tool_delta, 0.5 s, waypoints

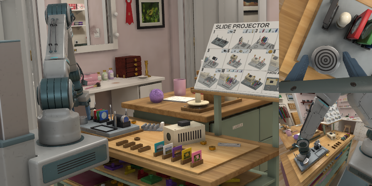R -303 434 1945, 8 97 24, 95 -1 -30, 70. Base. Camera 505, -1 17 99, 100 5 0

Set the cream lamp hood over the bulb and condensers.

R510550427493504525500 B500500500
